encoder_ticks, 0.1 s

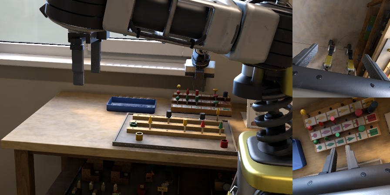R joints 52 116 -96 110 -122 49 -73, 162 -641 120, -1 -44 -90, -100 2 0, 22. L joints 101 27 -86 104 -78 96 -102, 399 64 314, 0 0 -100, 0 -100 0, 110. Torso joints 460. Base. Camera 148 847 502, 14 -95 -28, -99 -16 4
2637,3373,961,3299,663,2605,1213,22,3194,2354,1072,3228,1156,3146,885,110,460,0,0,2048

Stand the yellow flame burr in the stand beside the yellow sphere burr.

2617,3446,929,3398,663,2551,1196,22,3194,2355,1072,3229,1155,3145,885,110,460,0,0,2048
